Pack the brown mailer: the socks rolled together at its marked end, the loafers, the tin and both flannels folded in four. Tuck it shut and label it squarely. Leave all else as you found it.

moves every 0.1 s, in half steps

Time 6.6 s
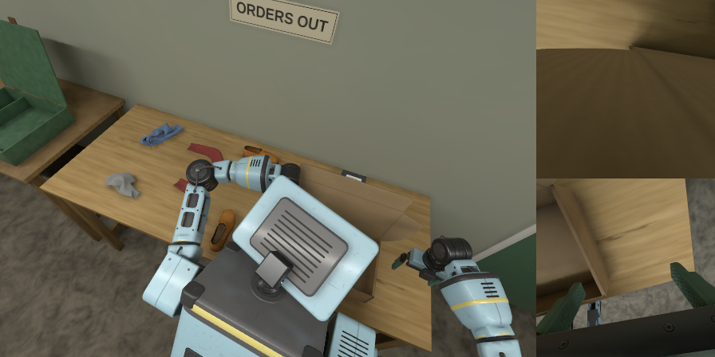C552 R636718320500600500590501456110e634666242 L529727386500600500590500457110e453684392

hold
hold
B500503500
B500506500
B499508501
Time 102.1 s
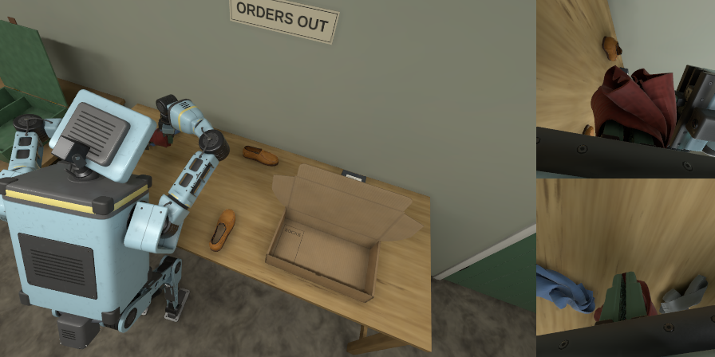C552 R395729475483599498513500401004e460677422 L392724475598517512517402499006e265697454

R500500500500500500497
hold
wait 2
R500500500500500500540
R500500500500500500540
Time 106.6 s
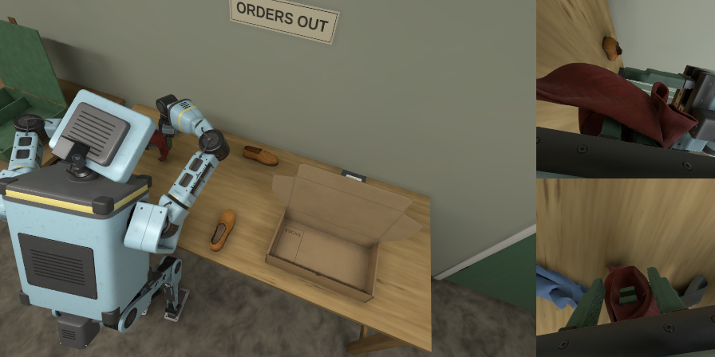C552 R395729475483599498513500401055e460677422 L392724475598517512517402499010e265697454

Le503482499
hold
R500498500 Le503480499
R506490502 L499500502501500498500
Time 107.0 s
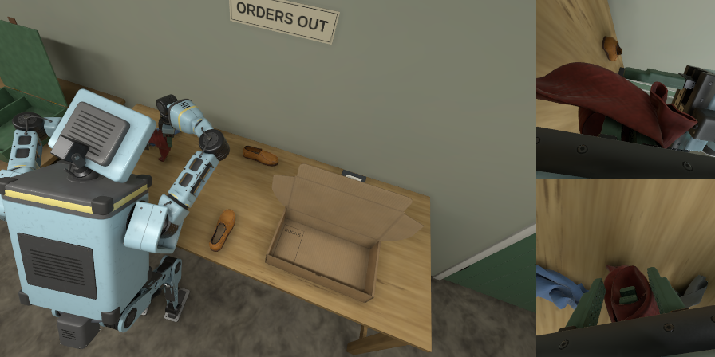C552 R395729475483599498513500401055e460676422 L392724475598517512517402499010e266694454

R513476502 L500498500505500496500
R522464500 L501498503509500494500
R529456500 L501496503510502492500
R534456499 L501496503510502492500
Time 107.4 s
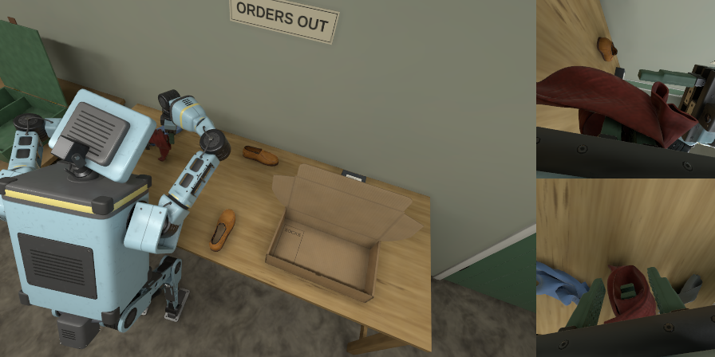C552 R399723476483599498513500401055e462674420 L392724475598513513514401494010e265698454

R537462499 L501498503510500492500
R544470496 L502496501511500491500
R549474495 L502498501511502491500
R551480493 L501498503510502492500
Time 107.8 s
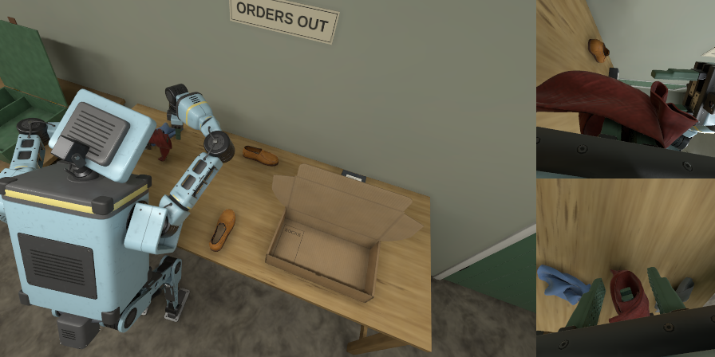C552 R410714475483599498512500401055e467672416 L393723476599505513507401485010e265703454

R552484492e526494476 L500496500513504492500e496524499
R553484490 L500496500522504493500
R552482492 L502498501531504494500
R546484493 L502498501537504496500
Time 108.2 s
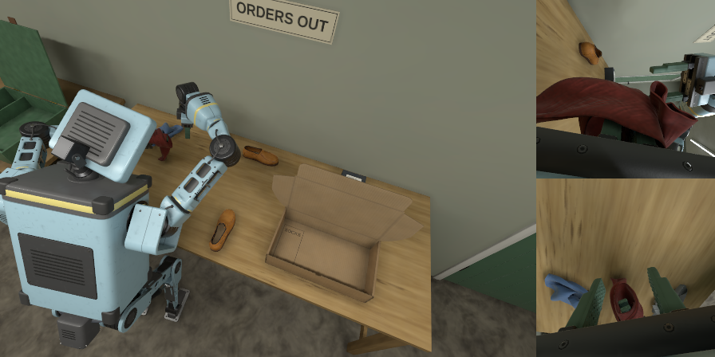C552 R421710473483599498513501401055e473672411 L393722476599498510501405468010e265707454

R542488492 L502498501538504501500
R533490494 L499498502539504503500
R524494497 L500500500539504503500
R511498498 L500502500539504503500
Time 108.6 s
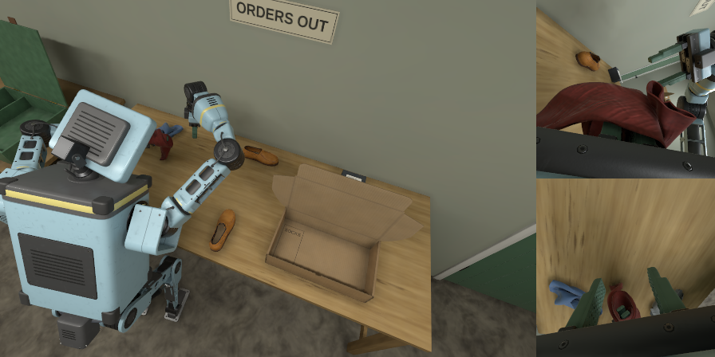C552 R429708472483599498512500401055e476672408 L393722476600497506501419442010e266705455

R503498499 L501498503539504503500
L501498503539504503500
L500500500539504503500
L500500500538504501500
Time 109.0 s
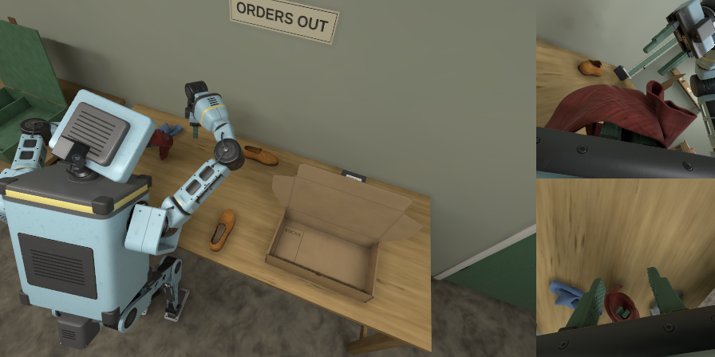C552 R429708472483599498513500401055e476672408 L393722476600498502500440420010e267703455

L502500501538504501500
L502500501539504500500
L500500500539504500500e506492502
L500500500539504500500
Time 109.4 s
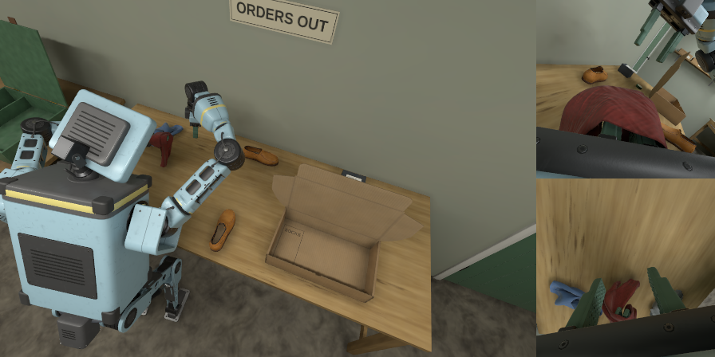C552 R429708472483599498512500401055e476672408 L393722477600498498497467406010e268702456

L502498501539502500500e506490502
R500502500 L500500500539504500500
L499498502540504498500
L501500503540504498500
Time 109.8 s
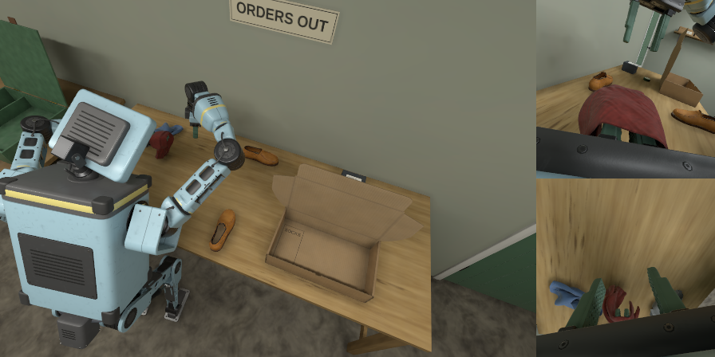C552 R429708472483599498512500401055e476672408 L393722477600498495495497400010e269700456

L501500503540504498500
L500498500540504498500
L500500500538504497500
L500500500538504497500
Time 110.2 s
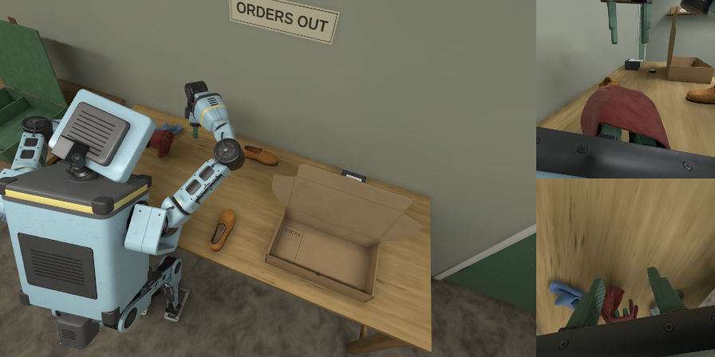C552 R429708472483599498512500401055e476672408 L393722477600499491492527404010e269701456

L502500501538504497500
L502500501538506497500
L500500500538506497500
L499500502535504495500
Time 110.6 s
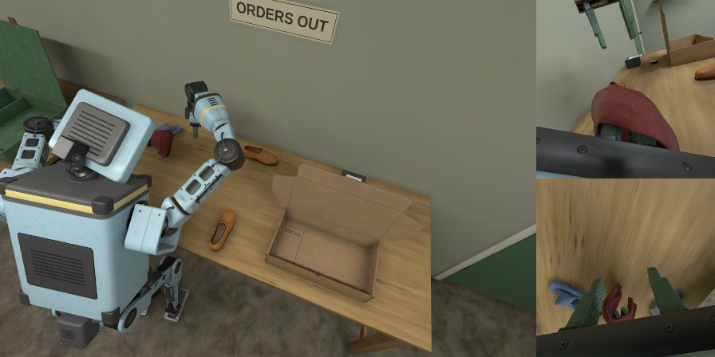C552 R429708472483599498512500401055e476672408 L393722477599500487489555417010e270702456

L500500500531504494500
L500500500524502497500
L502500501518502498500
L499500502
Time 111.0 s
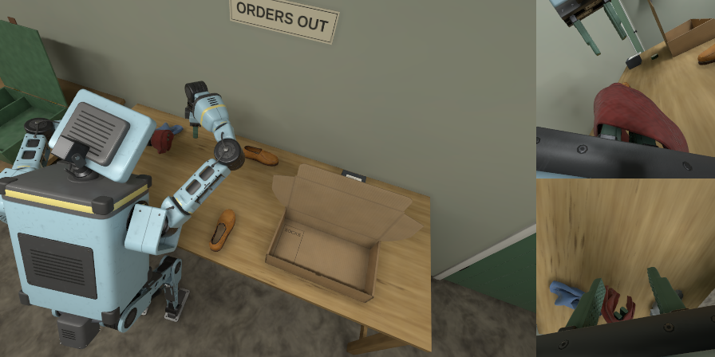C552 R429708472483599498512500401055e476672408 L393722477599500485489570430010e270703457

hold
hold
hold
hold
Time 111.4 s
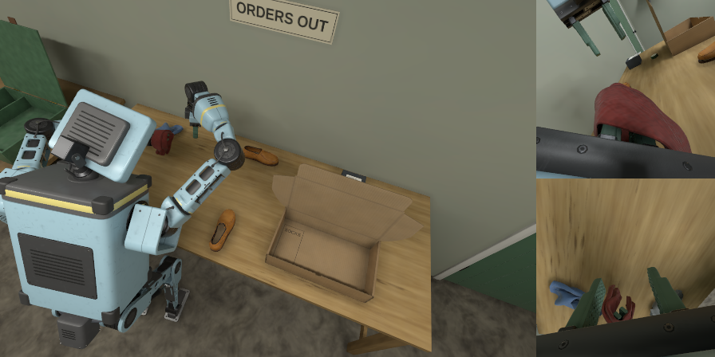C552 R429708472483599498512500401055e476672408 L393722477599500485489571430010e270703457

hold
hold
hold
hold
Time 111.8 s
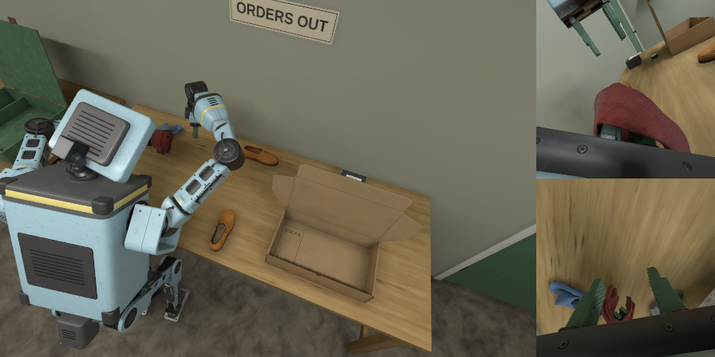C552 R429708472483599498512500401055e476672408 L393722477599500485489571430010e270703457

hold
hold
hold
hold
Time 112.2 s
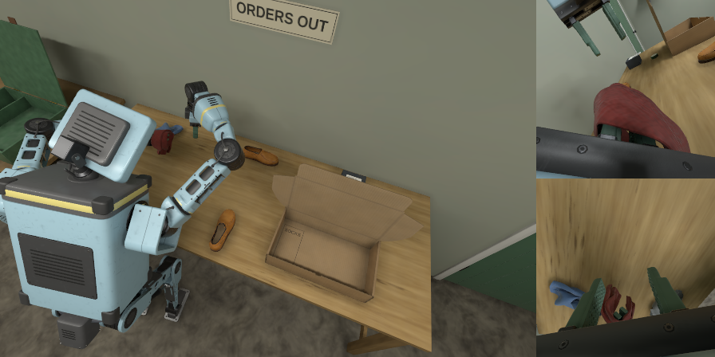C552 R429708472483599498512500401055e476672408 L393722477599500485489570430010e270703457

hold
hold
hold
hold
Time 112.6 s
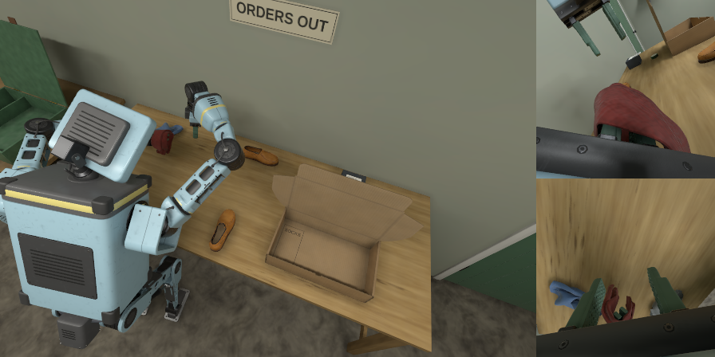C552 R429708472483599498512500401055e476672408 L393722477599500485489570430010e270703457

hold
hold
hold
hold
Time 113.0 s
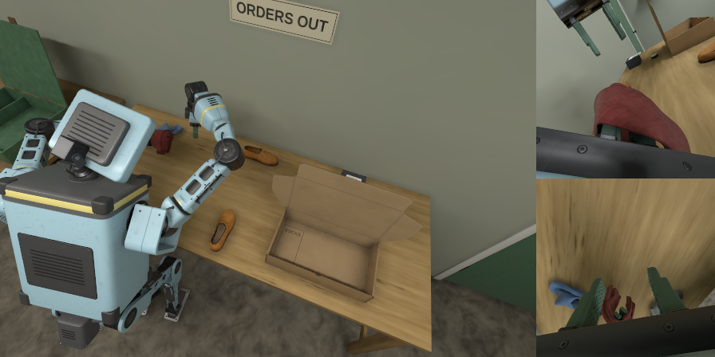C552 R429708472483599498512500401055e476672408 L393722477599500485489570430010e270703457

hold
hold
hold
hold
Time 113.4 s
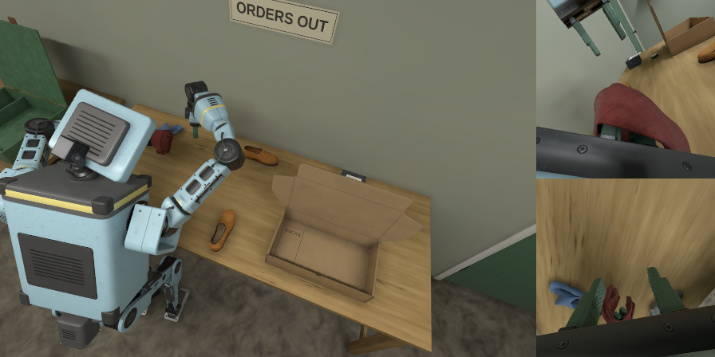C552 R429708472483599498512500401055e476672408 L393722477599500485489570430010e270703457

hold
hold
hold
hold
R494508501500502507540
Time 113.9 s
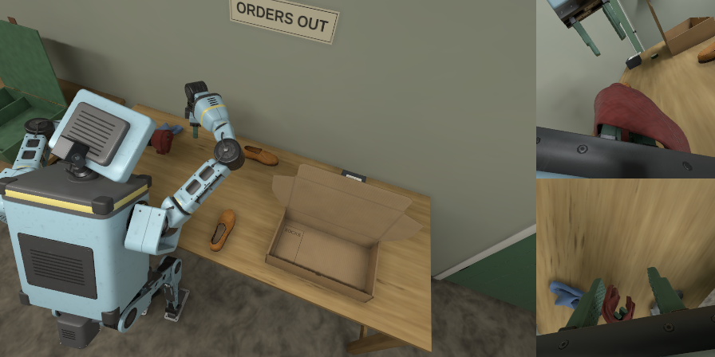C552 R429708472483599498512500401055e476672408 L393722477599500485489570430010e270703457

R486518503500504517540
R481528504501508523540
R478534504501510527528
R473536504501510530500
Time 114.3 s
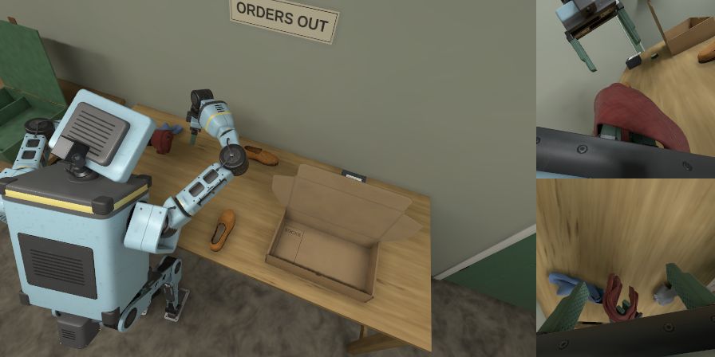C552 R424715473465594500506503400100e480678407 L393722477599500485489570430010e270703457

R475534505503512531500e526532484
R475534505503512531500
R475534505503510531500
R475534505503510531500
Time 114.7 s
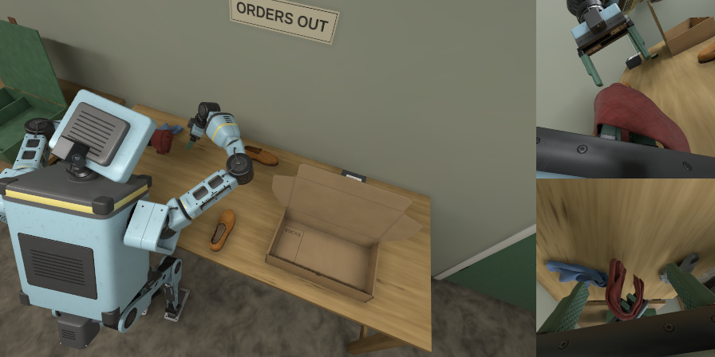C552 R419722474444583506496505400100e486687403 L393722477599500485489571430010e270704457

R475534505501512530500
R475532505501512530500
R477532506504510529500
R477532506504510529500
